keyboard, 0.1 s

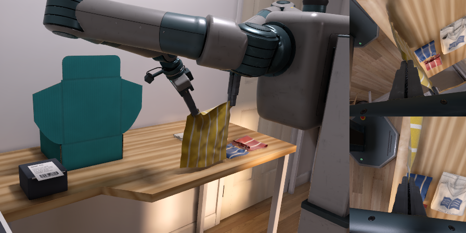R 240 297 1285, -4 100 -4, -66 0 75, 2. L 85 301 1149, 43 82 38, -33 -24 91, 2. Base. Camera 547, 2 27 96, 100 -6 0

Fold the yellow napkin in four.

R> a6 f7 w8 x2 L> a6 f10 w8 z3
